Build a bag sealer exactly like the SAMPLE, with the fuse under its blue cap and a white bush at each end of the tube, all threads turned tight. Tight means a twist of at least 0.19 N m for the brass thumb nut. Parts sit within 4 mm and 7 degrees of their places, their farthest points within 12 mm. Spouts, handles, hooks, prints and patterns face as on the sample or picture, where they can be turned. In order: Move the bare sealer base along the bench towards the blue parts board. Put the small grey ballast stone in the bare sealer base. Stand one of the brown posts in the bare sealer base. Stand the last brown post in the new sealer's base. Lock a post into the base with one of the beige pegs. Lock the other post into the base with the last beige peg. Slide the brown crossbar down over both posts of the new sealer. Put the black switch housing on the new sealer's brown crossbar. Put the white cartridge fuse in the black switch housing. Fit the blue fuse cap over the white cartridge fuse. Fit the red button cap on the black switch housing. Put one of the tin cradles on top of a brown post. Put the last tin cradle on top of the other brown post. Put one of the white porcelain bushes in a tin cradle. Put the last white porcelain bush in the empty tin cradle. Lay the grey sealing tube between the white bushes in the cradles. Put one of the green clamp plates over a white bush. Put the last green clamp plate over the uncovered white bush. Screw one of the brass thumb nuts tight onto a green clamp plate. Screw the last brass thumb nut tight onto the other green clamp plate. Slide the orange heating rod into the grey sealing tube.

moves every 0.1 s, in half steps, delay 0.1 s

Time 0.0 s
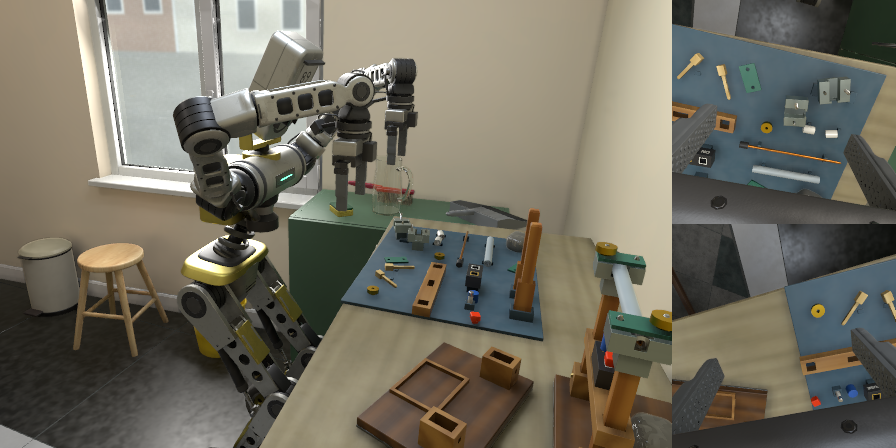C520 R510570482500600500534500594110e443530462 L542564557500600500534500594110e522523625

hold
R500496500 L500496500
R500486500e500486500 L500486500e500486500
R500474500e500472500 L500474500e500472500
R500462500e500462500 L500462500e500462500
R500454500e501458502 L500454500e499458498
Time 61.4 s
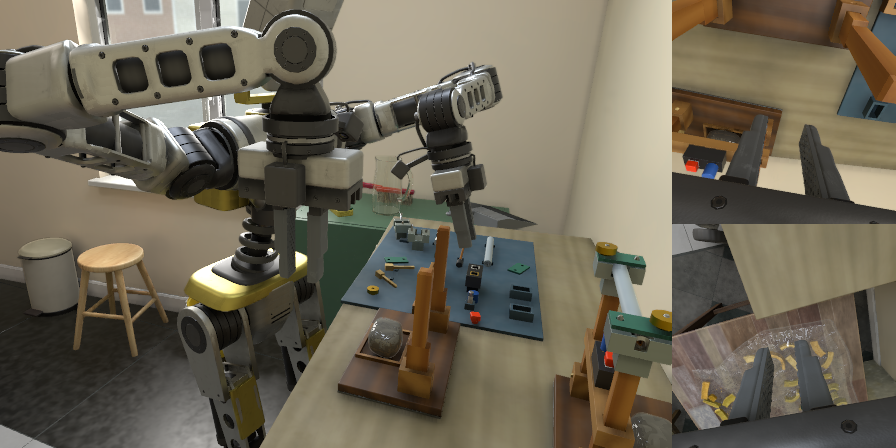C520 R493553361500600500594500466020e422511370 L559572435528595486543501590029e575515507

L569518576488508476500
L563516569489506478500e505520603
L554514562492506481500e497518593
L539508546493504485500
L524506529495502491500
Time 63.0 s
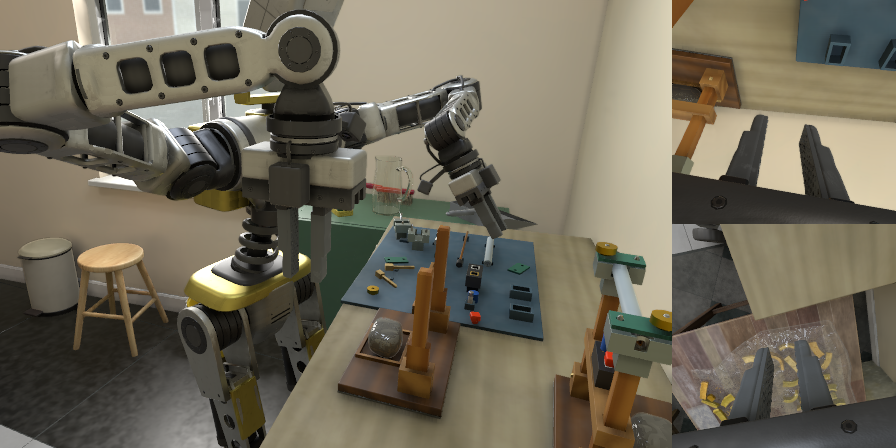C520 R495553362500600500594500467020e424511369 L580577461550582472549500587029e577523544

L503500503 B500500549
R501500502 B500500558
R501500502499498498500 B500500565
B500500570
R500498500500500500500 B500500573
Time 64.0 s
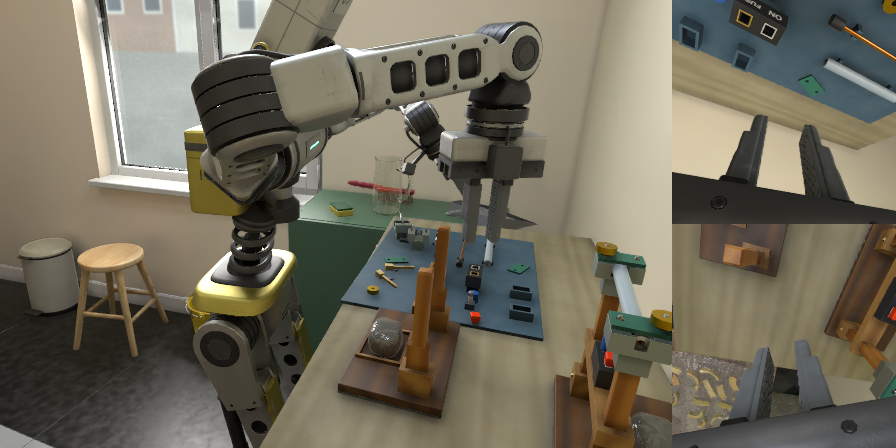C520 R549552390500600499599500515020e483511365 L580577517557582497504500600029e538523590

B500500541
B500500528
R499502498 B500500515
R497502497 L500500497 B497500504
B487500495
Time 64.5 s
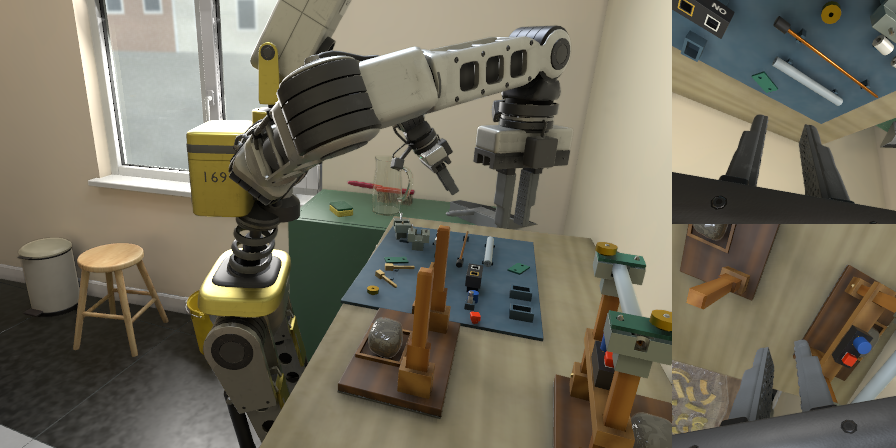C520 R562552403500600499596500528020e500511368 L575577533557582505490500600029e523523599

L499500498 B472500490
B458501486
B449501483
B445501482
B445501482
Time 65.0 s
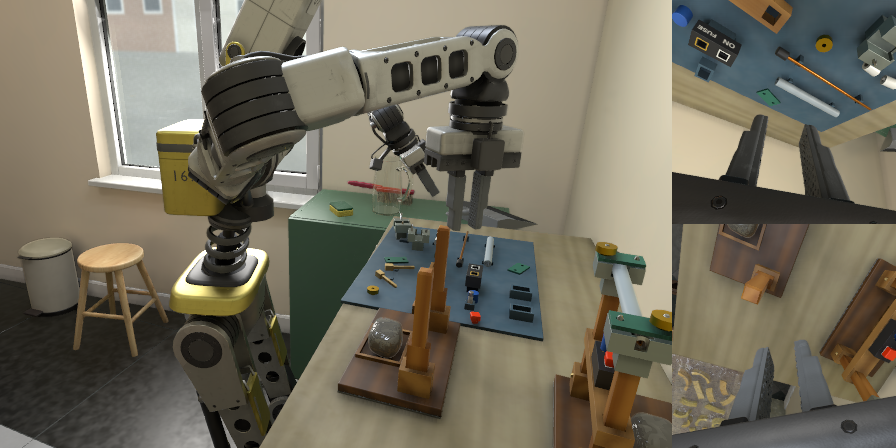C520 R541553400500600500597500524020e478511368 L559578529557582503494500600029e511523597

B451501483
B461500487
B474500491
B489500496
L503502500500500500500
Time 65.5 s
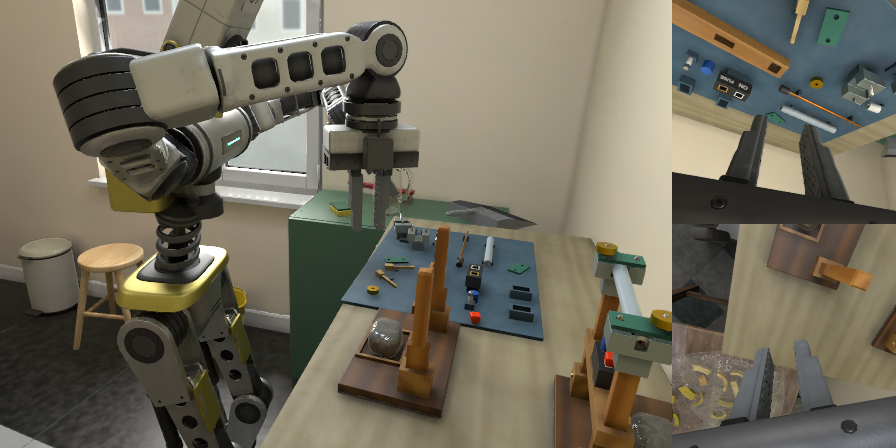C520 R511552397501600500598500519020e446511368 L537577525557582500500500600029e493523595

hold
hold
R497498500
hold
hold
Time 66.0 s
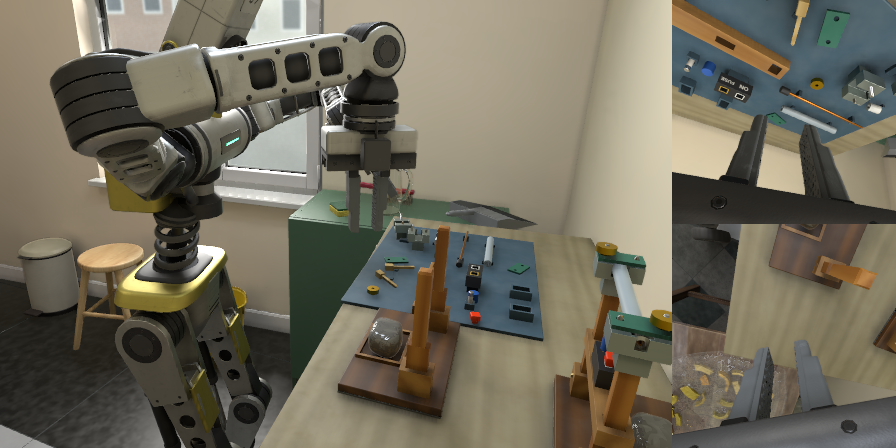C520 R511553397500600500598500519020e446511368 L537577525557582500500500600029e493523595

L500516500
L500536500
L500560500
L500576500
L498590501
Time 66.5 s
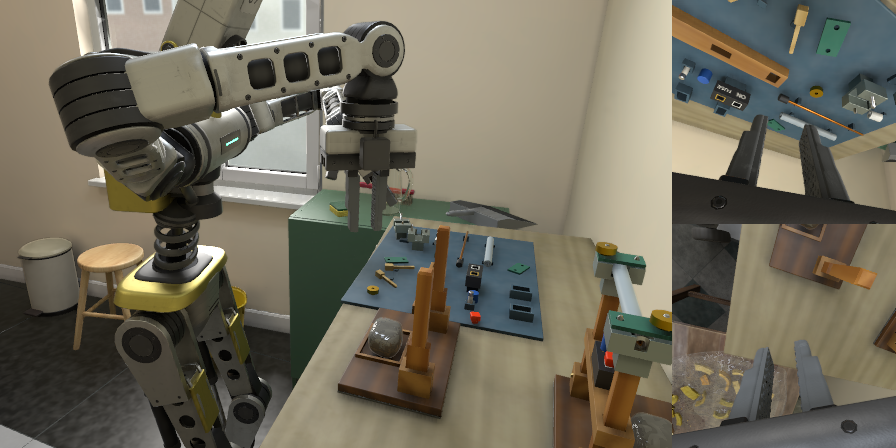C520 R511552397500600500598500519020e446511368 L537585525557582500500500600029e494527595

L498598501
L500592500e519540482
L500580500
L500558500
L500540500500500500500
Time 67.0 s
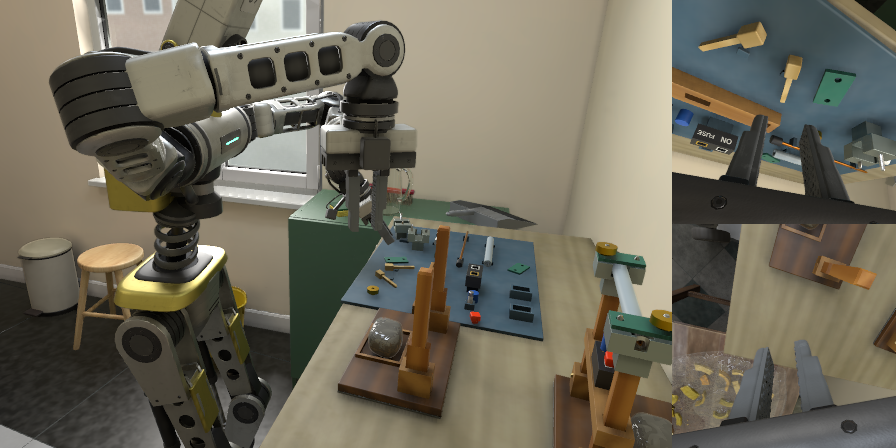C520 R511552397500600500598500519020e446511368 L537610525557582500500500600029e499538592

L500520503
hold
hold
hold
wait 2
L502516499
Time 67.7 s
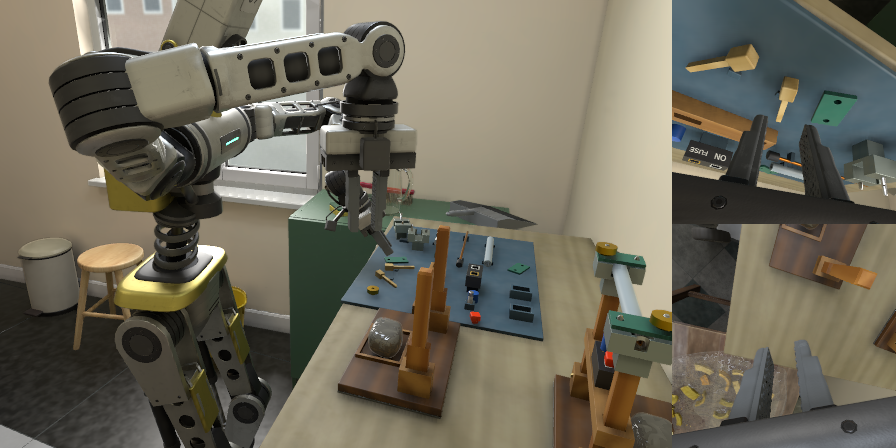C520 R511553397500600500598500519020e446511368 L537615525557582500500500600029e500541591

L502534499
L500544497
L502542499
L500532500
L500518500
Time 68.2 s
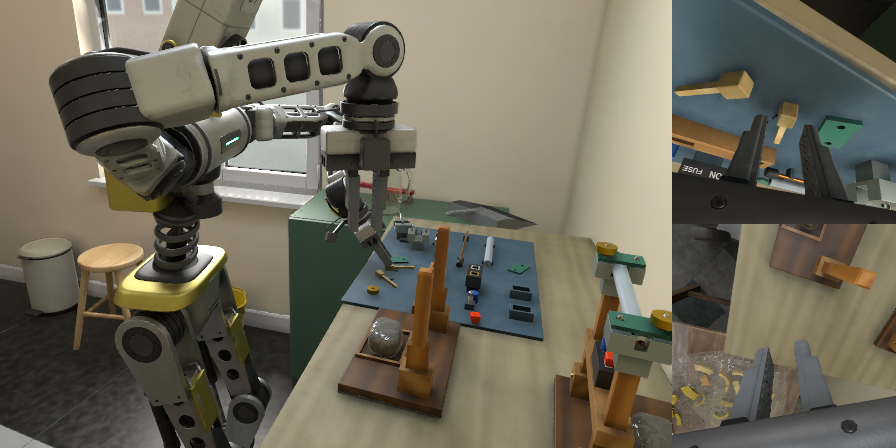C520 R511553397500600500598500519020e446511368 L537624525557582500500500600029e501546589

L500508500
hold
hold
L500500500500500500471
hold
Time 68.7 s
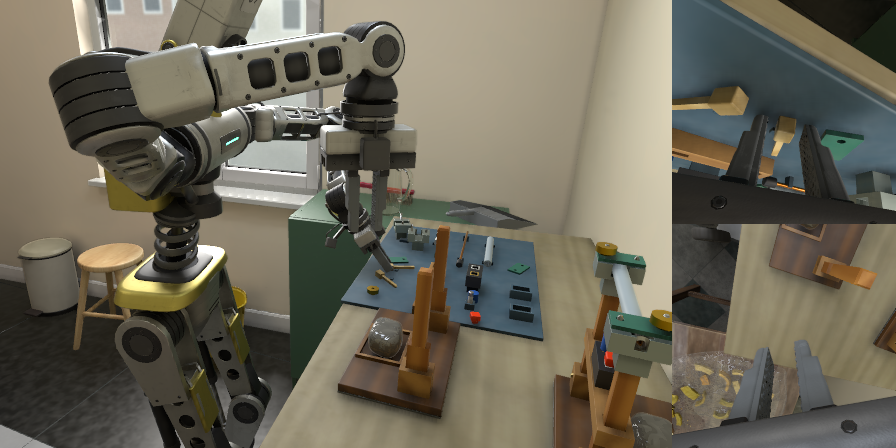C520 R511552397500600500598500519020e446511368 L537626525557582500500500600029e501547588

hold
hold
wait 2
R507504512500494500500 L500482500
R518508524500486500500 L500464500
R529512541500478500500 L500448500
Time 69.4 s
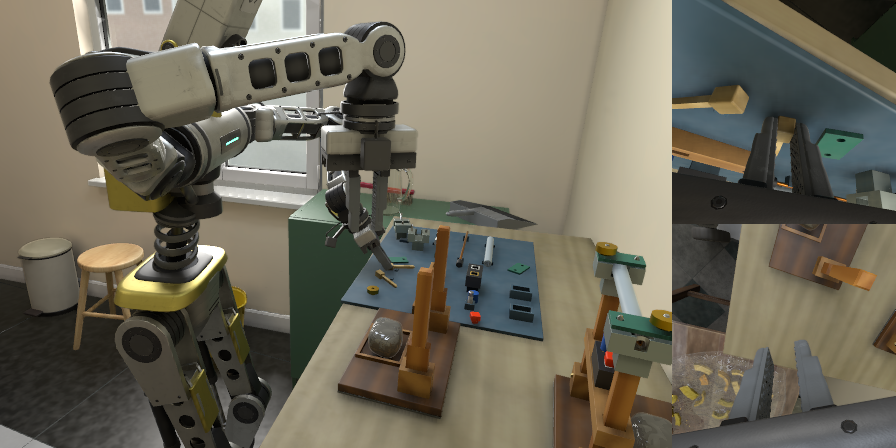C520 R512553397500600500598500520020e447511369 L537625525557582500500500600013e501546589

R538516554500472500526 L500442497
R544518562500468500500e528492515 L498450486500502500500e505470493
R548520567500466500500e559484539 L495466465500504500500
R551520570500464500500e564484545 L491484437500510500500
R552522571500462500500 L489498415500514500500
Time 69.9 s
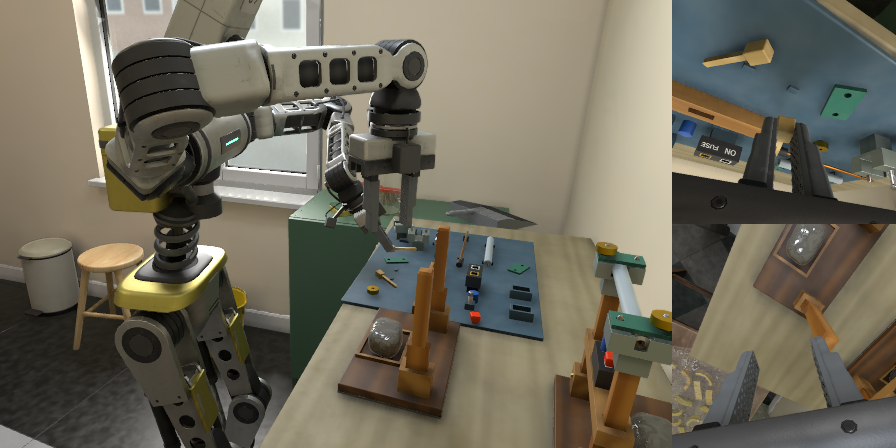C520 R524558414500600499587500549046e464506379 L536611519557582499503500600013e504539585

R551522570500462500500 L486506402500516500500
R549522571500464500500 L486512397500518500500
R549520571502464499500 L487514394500518500500
R549520568502464499500 L485516395500518500500
R549520568500464500500e553510563 L485514395498518501500
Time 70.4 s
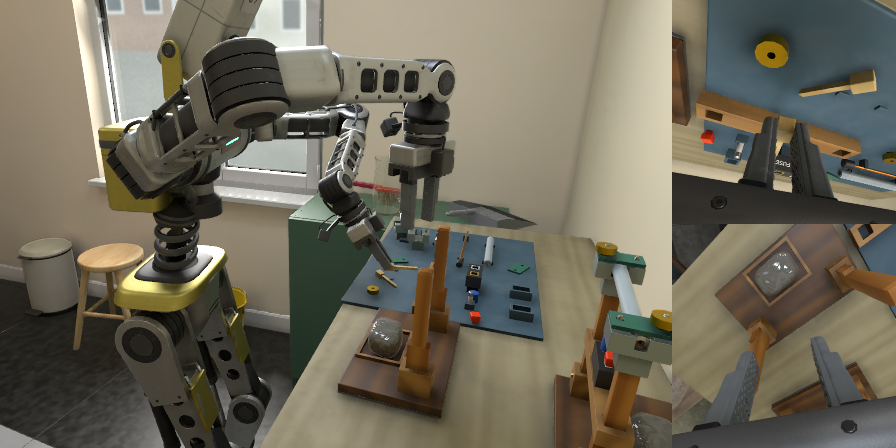C520 R536563432500600500567500574046e478507390 L533613494557582491517499599013e513542566

R549522568500464500500e549512568 L485514398497518500500
R544520565500466500500 L484512406499516498500
R539516556499470498500 L487510419500514500500
R529510541500478497500 L491508440498510501500
R520508527502486499500 L494506458498506501500
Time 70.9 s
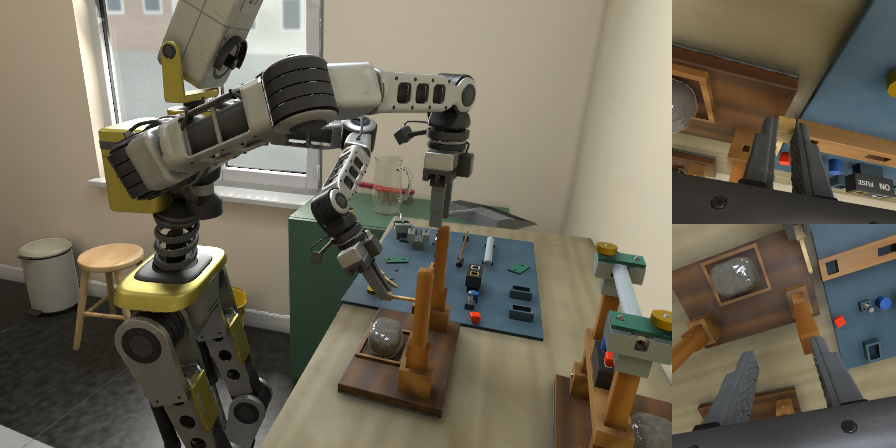C520 R549569450500600499539501592046e491512408 L529617468554582482532500595013e516547543

R510504512 L498502478500504500500
R503502503500498500500
hold
hold
hold
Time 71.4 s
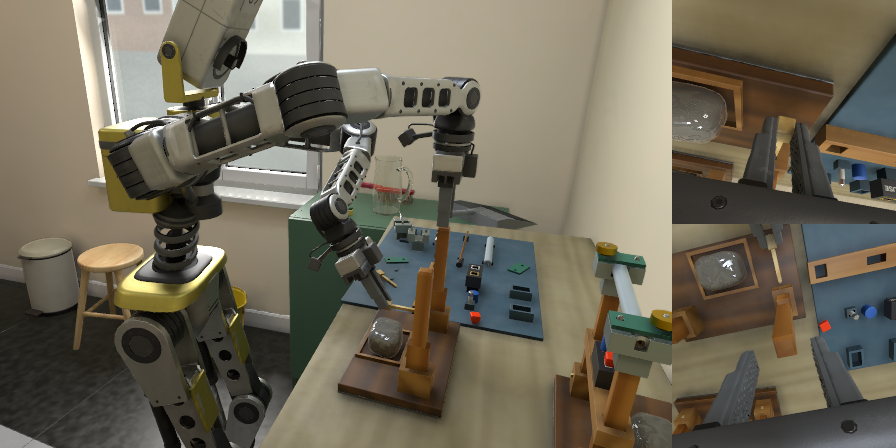C520 R552570454500600500533500594046e493513412 L528618462553582480535500594013e516548539

hold
R502510499
R502524499502502499500
R500534497
R500534497
R500532500
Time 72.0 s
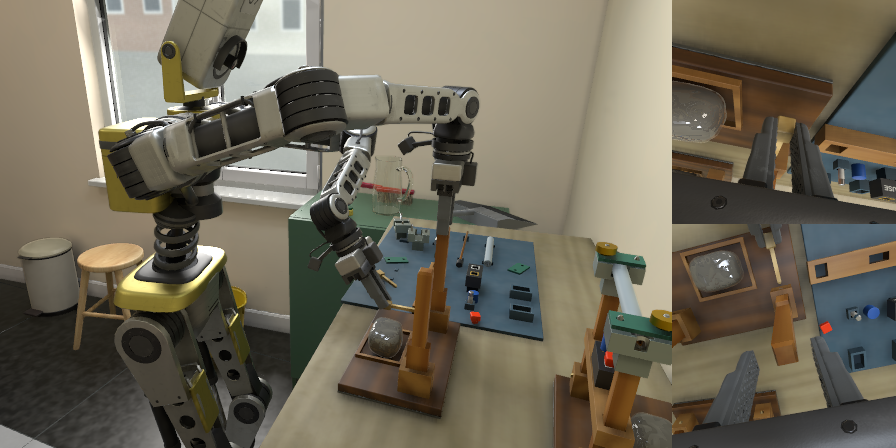C520 R552574454500600500534500594046e493515411 L529618462553582480535500594013e516548539

R500526500
R500514500
hold
hold
R500500500500500500460
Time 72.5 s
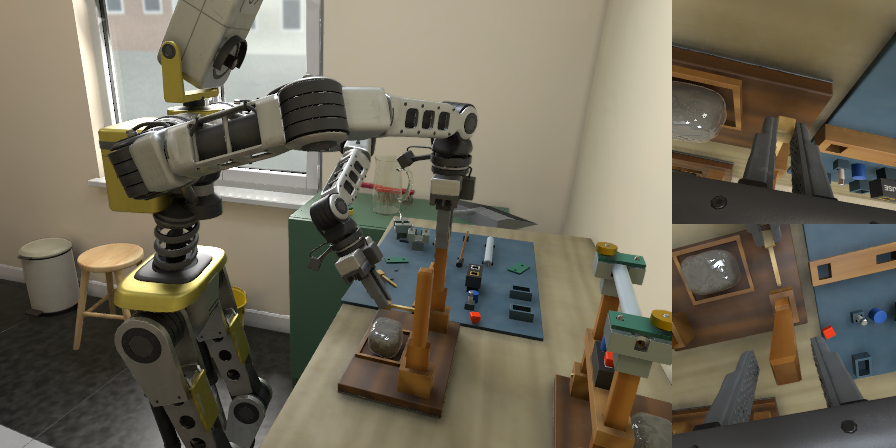C520 R552580454500600500534500594046e494518410 L529618462554582480535500594013e516548539

R500500500500500500460
R500500500500500500469
hold
R500502500
R497510500 L506500498
R496520501 L513502494
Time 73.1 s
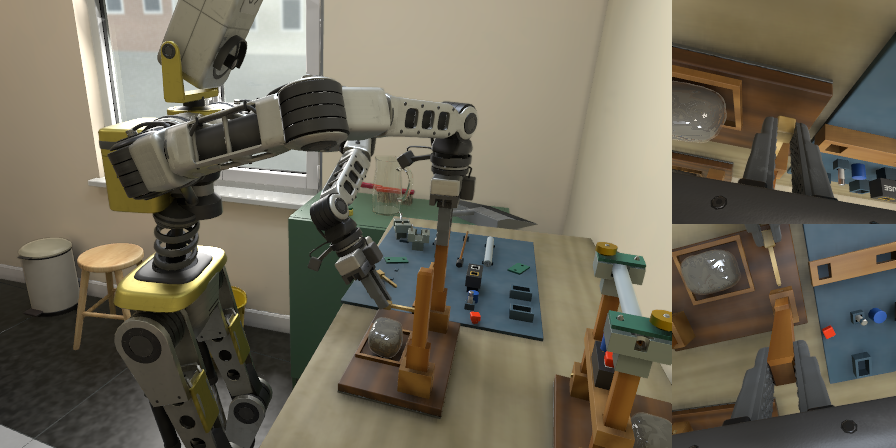C520 R552580454501600500534499594017e494518410 L529618462554582480535500594013e516548539

R494530502 L518502493
R494538502 L520502493
R496540501 L522500492
L526500491
L531500490
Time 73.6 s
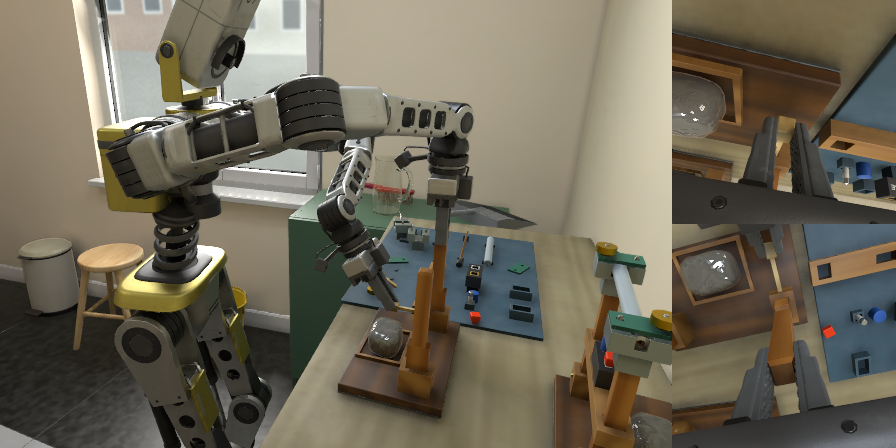C520 R551580454502600500534500594017e494518410 L532618461553582480535500594013e515548538

L534500490
L534500490
L532500489
L532500489
L534502490
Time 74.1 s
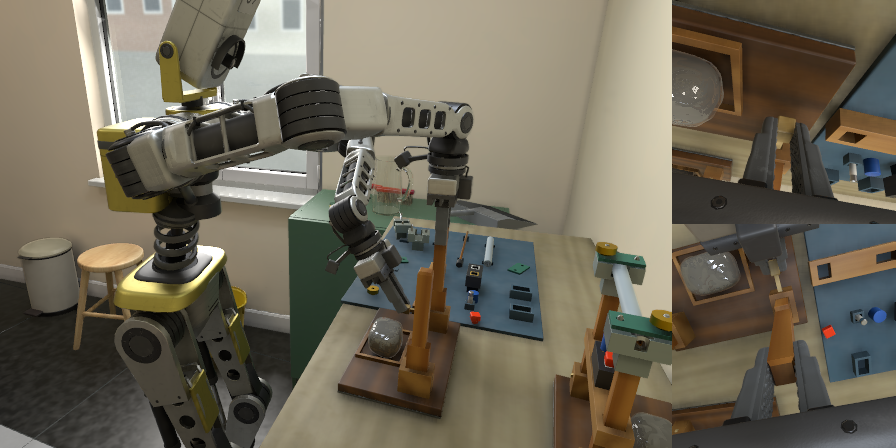C520 R551580454502600500534500594017e494518410 L538618458553583480535500594013e515548537

L534502490
L531502490
L525502492
hold
hold
